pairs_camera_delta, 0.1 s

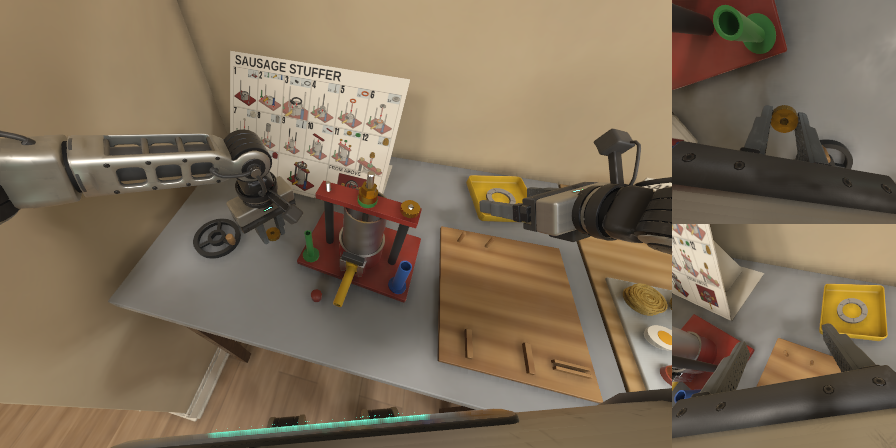R 306 -42 467, -22 -19 96, 95 -25 18, 89. L -136 20 574, -1 59 81, -79 49 -37, 28. Base. Head -4 54. Camera 528, 0 -59 -81

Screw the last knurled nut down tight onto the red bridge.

L: position x=+6 y=-17 z=-23 rotation rx=+0.0 ry=-11.6 rz=-15.7 grip=-28 | base forward=+0 left=+0 turn_left=+0.0
